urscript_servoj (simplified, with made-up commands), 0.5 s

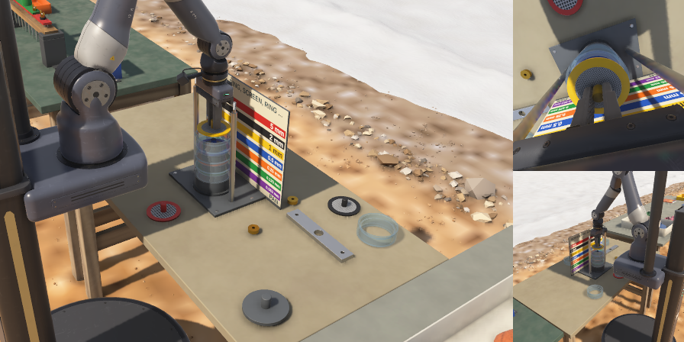R joints 0 31 112 1 36 -1, 402 1 210, 1 1 -100, -1 100 1, 15. Torso joints 581. Base. Camera -381 -1228 975, 51 67 -53, 81 -58 5
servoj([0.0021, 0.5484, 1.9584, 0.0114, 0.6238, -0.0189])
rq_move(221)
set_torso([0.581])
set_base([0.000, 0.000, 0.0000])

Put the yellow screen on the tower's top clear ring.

servoj([0.0034, 0.5636, 1.9614, 0.0114, 0.6058, -0.0206])
rq_move(237)
